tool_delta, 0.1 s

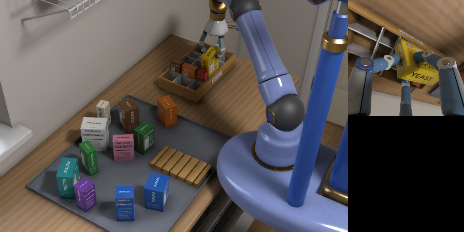R 171 1136 1721, -3 100 -5, -55 -6 -84, 31, tips 0 -21 144, 22 11 145, -21 12 145. Base. Camera 1273, 1 65 76, 100 -1 0

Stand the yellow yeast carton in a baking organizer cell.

R500497526500500500486t500500500i497499499m503499499 B500500500
